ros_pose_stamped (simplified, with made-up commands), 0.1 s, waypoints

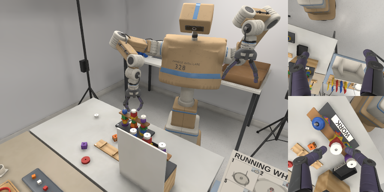R 402 -290 967, 0 0 -100, -46 89 0, 42, tips 0 -30 146, 0 29 146. L 376 250 1238, 3 0 -100, -1 100 0, 126, tips 0 75 146, 0 -74 147. Base. Camera 1353 46 1630, -84 -24 -49, -28 96 1
right_pose: {position: {x: 0.4018, y: -0.2899, z: 0.9668}, orientation: {x: 0.238, y: -0.971, z: 0.000, w: 0.001}}
right_gripper: {position: 0.0422}
right_thumb: {thumb_x: 0.0000, thumb_y: -0.0298, thumb_z: 0.1457}
right_index: {index_x: 0.0000, index_y: 0.0290, index_z: 0.1464}
left_pose: {position: {x: 0.3763, y: 0.2499, z: 1.2375}, orientation: {x: -0.003, y: 1.000, z: 0.000, w: 0.014}}
left_gripper: {position: 0.1261}
left_thumb: {thumb_x: 0.0000, thumb_y: 0.0746, thumb_z: 0.1460}
left_index: {index_x: 0.0000, index_y: -0.0741, index_z: 0.1465}
base: {forward: 0.0000, left: 0.0000, turn_left: 0.000}

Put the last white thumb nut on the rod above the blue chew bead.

right_pose: {position: {x: 0.4018, y: -0.2894, z: 0.9722}, orientation: {x: 0.517, y: -0.856, z: 0.000, w: 0.002}}
right_gripper: {position: 0.0424}
right_thumb: {thumb_x: 0.0000, thumb_y: -0.0295, thumb_z: 0.1457}
right_index: {index_x: 0.0000, index_y: 0.0300, index_z: 0.1462}
left_pose: {position: {x: 0.3764, y: 0.2494, z: 1.2376}, orientation: {x: 0.000, y: 1.000, z: -0.001, w: 0.014}}
base: {forward: 0.0000, left: 0.0009, turn_left: -0.001}
